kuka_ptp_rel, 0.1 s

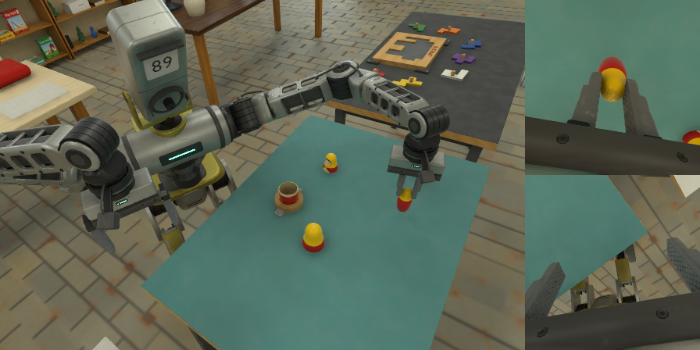R joints 148 31 -115 92 -42 98 -127, 377 -143 257, 0 0 -100, 0 -100 0, 110. L joints 126 59 -122 71 107 -96 -42, 478 448 109, 0 0 -100, -77 -64 0, 24. Torso joints 238. Base. Camera 830 -73 730, -67 28 -69, 46 88 -10

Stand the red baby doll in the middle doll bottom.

R: PTP_REL {A1 0.03, A2 -0.06, A3 0.03, A4 -0.17, A5 0.05, A6 0.13, A7 -0.06}
L: PTP_REL {A1 1.95, A2 2.08, A3 -1.37, A4 -0.80, A5 -0.84, A6 -0.92, A7 5.73}
L: GRIP(0.0)
SET_torso({t1 -0.9})
